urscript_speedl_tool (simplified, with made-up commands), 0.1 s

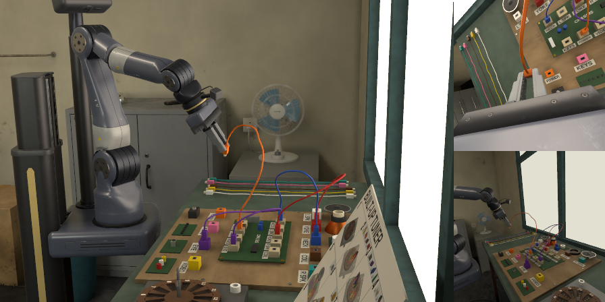R -17 328 1544, 51 86 3, -32 22 -92, 15. Base. Camera 1317, 0 22 98, 100 2 0

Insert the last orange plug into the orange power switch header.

speedl(in_tool([-0.122, 0.061, 0.128, -0.24, 0.11, -0.66]), a=5)
rq_move(255)
set_base([0.000, 0.000, 0.00])
